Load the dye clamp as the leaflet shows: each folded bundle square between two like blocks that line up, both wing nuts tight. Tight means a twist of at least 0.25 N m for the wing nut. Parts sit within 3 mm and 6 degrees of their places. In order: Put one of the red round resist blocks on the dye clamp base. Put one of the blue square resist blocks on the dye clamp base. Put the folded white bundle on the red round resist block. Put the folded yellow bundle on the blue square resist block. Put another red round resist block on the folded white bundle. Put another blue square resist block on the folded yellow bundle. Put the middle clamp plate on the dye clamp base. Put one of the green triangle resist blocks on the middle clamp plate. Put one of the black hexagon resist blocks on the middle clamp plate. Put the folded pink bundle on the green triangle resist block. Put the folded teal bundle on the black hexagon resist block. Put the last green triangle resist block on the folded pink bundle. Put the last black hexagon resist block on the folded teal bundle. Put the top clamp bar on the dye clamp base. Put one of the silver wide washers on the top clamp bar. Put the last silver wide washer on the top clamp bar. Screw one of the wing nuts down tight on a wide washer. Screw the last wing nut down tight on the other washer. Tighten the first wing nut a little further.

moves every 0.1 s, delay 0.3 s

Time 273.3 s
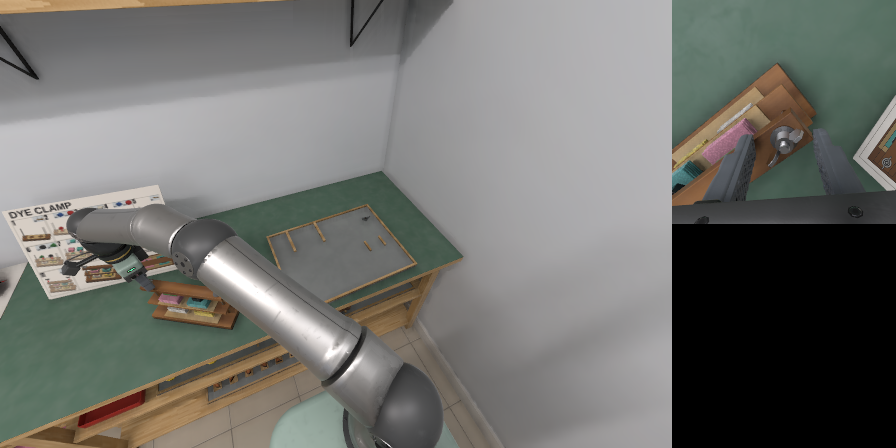C546 R362660349500600500419500559046e444582315

R499500500500444500500
R500500500500444500500
R500500500500444500500
R500500500500457500500
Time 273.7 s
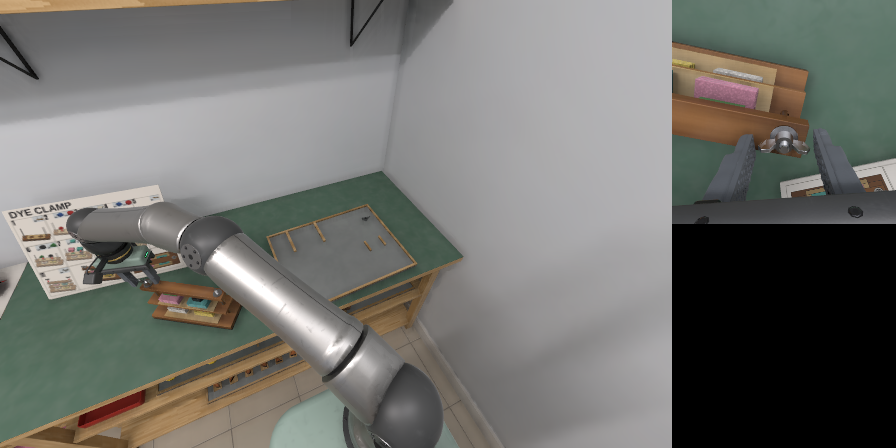C546 R362660349500600500403500475046e446583318

R500500500500480500500
hold
hold
hold
